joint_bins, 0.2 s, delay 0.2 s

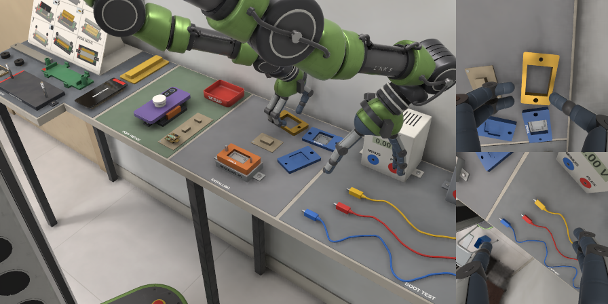R joints 4 45 24 11 -115 17, 580 -238 133, -14 1 -99, 93 -34 -14, 126, tips 0 -75 146, 12 74 147, -12 74 147. L joints -17 22 48 -32 -37 -131, 611 94 30, 0 0 -100, 98 21 0, 49, tips 0 33 131, 12 -33 132, -12 -33 131. Torso joints 825. Base. Camera 52 -788 807, 30 70 -65, 89 -44 -7

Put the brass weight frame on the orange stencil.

128 128 128 128 128 128 255 128 128 128 128 128 128 128 128 128 130 134 111 122 139 136 100 128 128 128 128 128 128 128 128 128 128 128 128 128
